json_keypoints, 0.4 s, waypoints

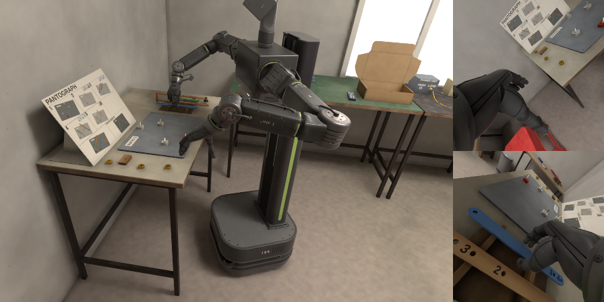R 370 -402 38, 0 0 -100, 41 91 0, 31, tips 13 17 104, 20 61 105, 6 61 105, -9 34 55, -18 33 49. L 398 371 193, 0 0 -100, -87 50 0, 81, tips 13 10 103, 18 -89 104, 3 -90 105, -11 -90 102, -24 -88 86. Base. Camera 560 1164 699, -26 -81 -52, -96 27 6
{"right": {"points": [370.7, -402.2, 157.6, 359.9, -425.5, 37.6, 380.8, -378.6, 37.6], "thumb": [12.9, 17.5, 104.2], "index": [19.5, 61.3, 105.3], "middle": [5.6, 61.5, 105.1], "ring": [-8.6, 33.6, 55.0], "little": [-17.7, 32.9, 49.3]}, "left": {"points": [398.2, 371.1, 313.4, 354.6, 396.1, 193.4, 441.8, 346.0, 193.4], "thumb": [12.6, 10.3, 103.3], "index": [17.7, -89.1, 104.2], "middle": [3.4, -89.6, 105.2], "ring": [-10.5, -90.1, 102.1], "little": [-23.7, -87.9, 85.7]}, "base": [0.0, 0.0, 0.000]}

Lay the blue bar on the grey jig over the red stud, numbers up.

{"right": {"points": [370.3, -402.4, 154.3, 359.5, -426.1, 34.3, 380.7, -378.7, 34.3], "thumb": [12.6, 18.9, 104.4], "index": [19.5, 59.6, 105.4], "middle": [5.2, 59.7, 105.1], "ring": [-8.1, 33.7, 56.0], "little": [-17.2, 32.7, 49.6]}, "left": {"points": [398.3, 371.2, 313.4, 354.7, 396.2, 193.4, 441.9, 346.1, 193.4]}, "base": [0.0, 0.1, 0.000]}
